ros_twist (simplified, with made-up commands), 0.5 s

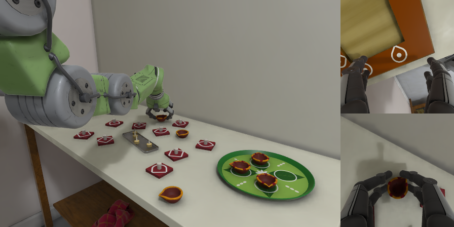R 757 62 37, 59 30 -75, 45 -89 0, 15, tips 18 -18 144, 18 13 143, -18 28 146, -18 -27 146. L 482 509 66, 4 1 -100, -58 -81 -3, 126, tips 18 74 147, 18 -74 147, -18 -74 147, -18 74 147. Base. Camera -45 -538 360, 78 54 -31, 56 -83 -1

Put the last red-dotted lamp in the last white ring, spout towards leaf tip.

right_twist: {linear: {x: -0.044, y: -0.147, z: 0.103}, angular: {x: 0.00, y: 0.00, z: -0.28}}
right_gripper: {position: 0.033}
right_thumb: {thumb_x: 0.000, thumb_y: 0.000, thumb_z: 0.000}
right_index: {index_x: 0.000, index_y: 0.000, index_z: 0.000}
right_middle: {middle_x: 0.000, middle_y: -0.006, middle_z: -0.002}
right_ring: {ring_x: 0.000, ring_y: 0.007, ring_z: 0.000}
left_twist: {linear: {x: 0.000, y: 0.000, z: 0.000}, angular: {x: 0.00, y: 0.00, z: 0.00}}
left_gripper: {position: 0.126}
left_thumb: {thumb_x: 0.000, thumb_y: 0.000, thumb_z: 0.000}
left_index: {index_x: 0.000, index_y: 0.000, index_z: 0.000}
left_middle: {middle_x: 0.000, middle_y: 0.000, middle_z: 0.000}
left_ring: {ring_x: 0.000, ring_y: 0.000, ring_z: 0.000}
cmd_vel: {linear: {x: 0.000, y: 0.000}, angular: {z: 0.000}}
